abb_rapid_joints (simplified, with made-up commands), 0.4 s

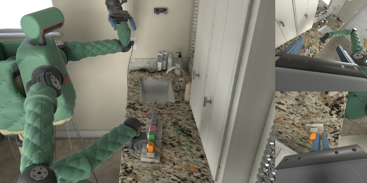R joints 27 86 -45 136 -103 60 146, 513 -368 151, 18 30 -94, -98 15 -14, 8. L joints 77 32 -28 133 -86 82 35, 507 13 688, 23 -84 -49, -92 -35 17, 110. Torso joints 824. Base. Camera 372 -1354 1074, 12 86 -50, 99 -15 -2
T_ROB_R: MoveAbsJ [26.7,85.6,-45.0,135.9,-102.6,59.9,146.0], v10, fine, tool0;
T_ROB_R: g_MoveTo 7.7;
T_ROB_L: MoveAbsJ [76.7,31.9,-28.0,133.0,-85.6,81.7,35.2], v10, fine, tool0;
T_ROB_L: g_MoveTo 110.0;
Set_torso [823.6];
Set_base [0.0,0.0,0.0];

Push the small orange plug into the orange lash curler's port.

T_ROB_R: MoveAbsJ [21.2,92.9,-48.8,136.6,-79.4,31.3,129.8], v150, fine, tool0;
T_ROB_R: g_MoveTo 0.4;
T_ROB_L: MoveAbsJ [76.7,31.8,-28.1,132.8,-85.6,81.7,35.0], v10, fine, tool0;
